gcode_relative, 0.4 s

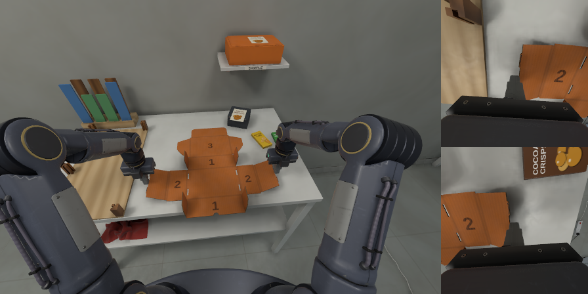R 544 -246 51, 0 -1 -100, 9 -100 1, 0. L 488 311 51, 0 1 -100, 10 -99 -1, 0. Base. Head 0 45. Camera 55 0 689, 70 0 -71, 0 -100 0

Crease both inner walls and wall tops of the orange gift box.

T1 G91 G1 X-1.2 Y15.8 Z20.5 A0.0 B0.0 C0.2 S0.0
T2 G91 G1 X1.5 Y-15.9 Z20.0 A0.0 B0.0 C0.0 S0.3
